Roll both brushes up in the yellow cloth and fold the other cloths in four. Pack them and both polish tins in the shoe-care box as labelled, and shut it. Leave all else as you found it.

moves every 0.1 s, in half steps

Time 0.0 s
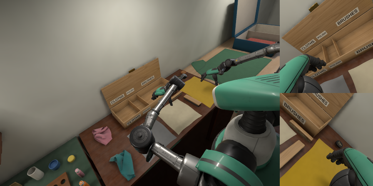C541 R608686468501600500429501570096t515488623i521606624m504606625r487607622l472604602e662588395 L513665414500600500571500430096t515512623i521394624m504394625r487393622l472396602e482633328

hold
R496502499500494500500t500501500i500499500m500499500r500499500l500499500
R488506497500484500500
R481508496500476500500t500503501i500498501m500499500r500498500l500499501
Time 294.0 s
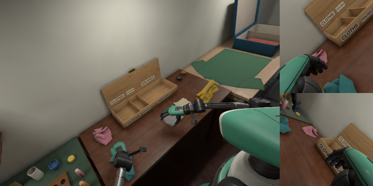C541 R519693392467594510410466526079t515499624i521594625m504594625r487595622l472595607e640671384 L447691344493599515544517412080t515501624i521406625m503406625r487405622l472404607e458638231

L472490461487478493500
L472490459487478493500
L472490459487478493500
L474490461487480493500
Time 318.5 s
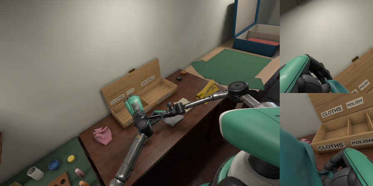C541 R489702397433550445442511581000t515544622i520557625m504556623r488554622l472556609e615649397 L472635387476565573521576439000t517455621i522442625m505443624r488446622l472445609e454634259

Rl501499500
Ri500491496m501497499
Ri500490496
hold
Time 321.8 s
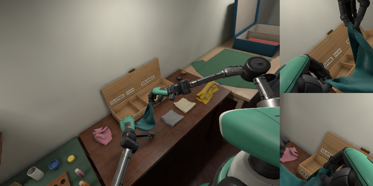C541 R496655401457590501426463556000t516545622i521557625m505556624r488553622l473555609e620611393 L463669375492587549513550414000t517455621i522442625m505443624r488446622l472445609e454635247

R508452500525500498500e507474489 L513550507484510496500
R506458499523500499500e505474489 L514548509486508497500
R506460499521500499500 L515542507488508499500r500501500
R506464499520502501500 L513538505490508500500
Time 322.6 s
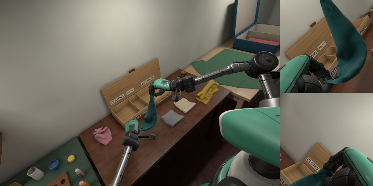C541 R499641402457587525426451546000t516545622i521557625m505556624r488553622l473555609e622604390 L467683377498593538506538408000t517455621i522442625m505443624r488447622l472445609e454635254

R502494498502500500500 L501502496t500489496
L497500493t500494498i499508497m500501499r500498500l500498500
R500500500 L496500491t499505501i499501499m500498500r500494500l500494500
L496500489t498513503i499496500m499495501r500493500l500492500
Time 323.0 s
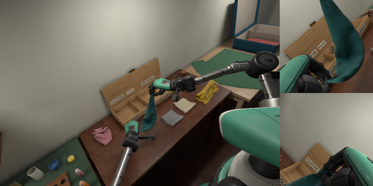C541 R499640402457587526426450545000t516545622i521557625m505556624r488553622l473555609e622604390 L467684375498593537506537407000t516456621i522442625m505442624r488445622l472443609e454635253

L494498488i499497500m499497501r500493500
L493496486502502502500t499515502i500491501m500493501r500491500l500492500
L490494481502504500500t500505501i500497501m500497501r500496500l500497500
L489490475502506500500t500508500i500493500m500493500r500492500l500493500
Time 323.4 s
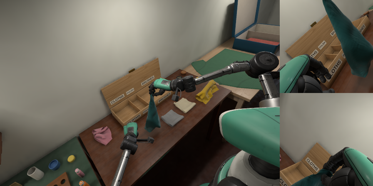C541 R499640402457587526426450545000t516545622i521557625m505556624r488553622l473555609e622604390 L465683372498592538505538408020t515471624i521436626m504436625r488436622l472434609e454635250

L487488468500508500500t500501500i500498500m500498500r500498500l500498500
L487488466502510500500t500506500i500493500m500494500r500493500l500493500
L487488466502512498500t500501500i500498500m500499500r500499500l500498500
L490490471502512498500t500507500i500494500m500494500r500494500l500493500
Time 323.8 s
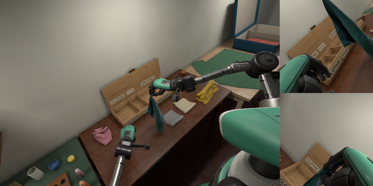C541 R499640402457587526426450545000t516545622i521557625m505556624r488553622l473555609e622604390 L463680365501592540498540408029t515475624i521430626m504431625r488430622l472428609e455633242

L496494474502512498500i500495500m500495500r500495500
L501500480506510499500
L502506482510510500500i500498500
L504510482515510499500
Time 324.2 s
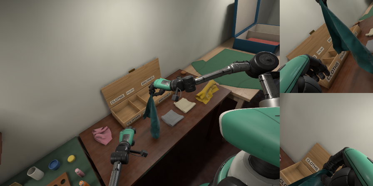C541 R499640402457587526426450545000t516545622i521557625m505556624r488553622l473555609e622604390 L462681361504589544492545411039t515480624i521426626m504426625r488425622l472424609e456634237

L506514483519510496500
L506516485521510497500
L505518487521508497500
L505516489519508496500
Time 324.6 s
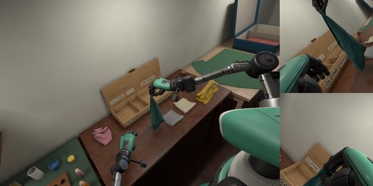C541 R499640402457587526426450545000t516545622i521557625m505556624r488553622l473555609e622604390 L464684359509582556488557419040t515480624i521426626m504426625r488425622l472424609e458640232

L505514489519506496500
L504514491517506496500
L504514491517504496500
L504514493517506496500
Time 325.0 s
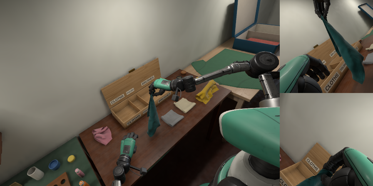C541 R499640402457587526426450545000t516545622i521557625m505556624r488553622l473555609e622604390 L464686357513575565486566426040t515480624i521426626m504426625r488425622l472424609e460649228

L502514492517504496500
L500516490517504496500
L500516490517504498500
L498514489515504497500
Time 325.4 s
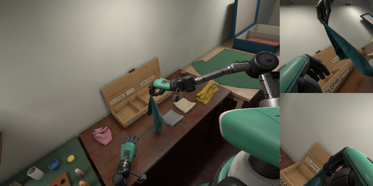C541 R499640402457587526426450545000t516545622i521557625m505556624r488553622l473555609e622604390 L465689356517567573485575435040t515480624i521426626m504426625r488425622l472424609e465661225

L499508494
L499504496504500499500
hold
hold
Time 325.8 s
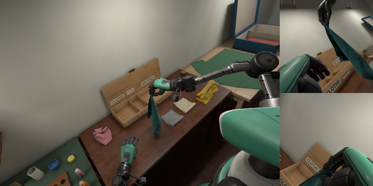C541 R499640402457587526426450545000t516545622i521557625m505556624r488553622l473555609e622604390 L465690355518564575485577438040t515480624i521426626m504426625r488425622l472424609e467665224

hold
hold
hold
hold
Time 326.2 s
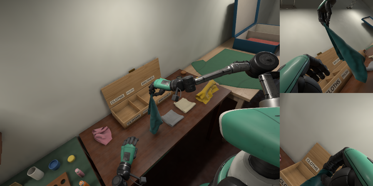C541 R499640402457587526426450545000t516545622i521557625m505556624r488553622l473555609e622604390 L465690355518564575485577438040t515480624i521426626m504426625r488425622l472424609e467665224

hold
hold
hold
hold
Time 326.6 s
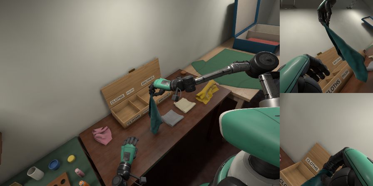C541 R499640402457587526426450545000t516545622i521557625m505556624r488553622l473555609e622604390 L465690355518564575485577438040t515480624i521426626m504426625r488425622l472424609e467665224

hold
hold
hold
hold
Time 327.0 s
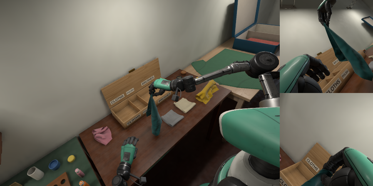C541 R499640402457587526426450545000t516545622i521557625m505556624r488553622l473555609e622604390 L465690355518564575485577438040t515480624i521426626m504426625r488425622l472424609e467665224

hold
hold
hold
hold
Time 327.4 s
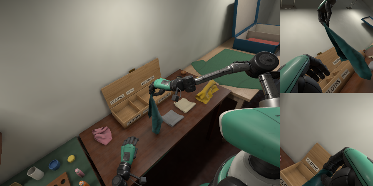C541 R499640402457587526426450545000t516545622i521557625m505556624r488553622l473555609e622604390 L465690355518564575485577438040t515480624i521426626m504426625r488425622l472424609e467665224

hold
hold
hold
hold
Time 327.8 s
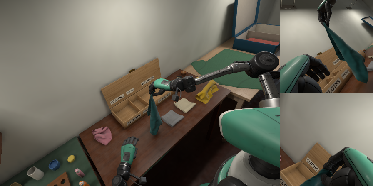C541 R499640402457587526426450545000t516545622i521557625m505556624r488553622l473555609e622604390 L465690355518564575485577438040t515480624i521426626m504426625r488425622l472424609e467665224

hold
hold
hold
hold
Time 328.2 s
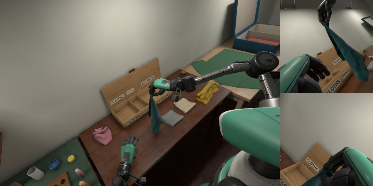C541 R499640402457587526426450545000t516545622i521557625m505556624r488553622l473555609e622604390 L465690355518564575485577438040t515480624i521426626m504426625r488425622l472424609e467665224

hold
hold
hold
hold
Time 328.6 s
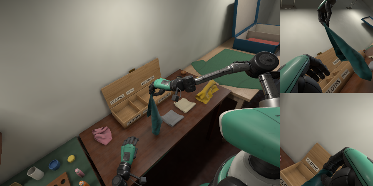C541 R499640402457587526426450545000t516545622i521557625m505556624r488553622l473555609e622604390 L465690355518564575485577438040t515480624i521426626m504426625r488425622l472424609e467665224

hold
hold
hold
hold
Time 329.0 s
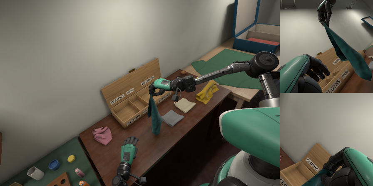C541 R499640402457587526426450545000t516545622i521557625m505556624r488553622l473555609e622604390 L465690355518564575485577438040t515480624i521426626m504426625r488425622l472424609e467665224

hold
hold
hold
hold
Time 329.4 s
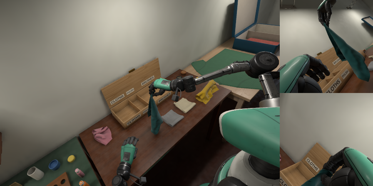C541 R499640402457587526426450545000t516545622i521557625m505556624r488553622l473555609e622604390 L465690355518564575485577438040t515480624i521426626m504426625r488425622l472424609e467665224

hold
hold
hold
hold
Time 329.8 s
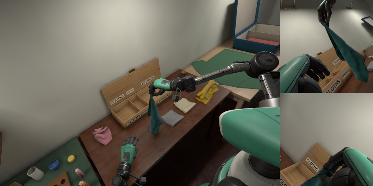C541 R499640402457587526426450545000t516545622i521557625m505556624r488553622l473555609e622604390 L465690355518564575485577438040t515480624i521426626m504426625r488425622l472424609e467665224

hold
hold
hold
hold
hold
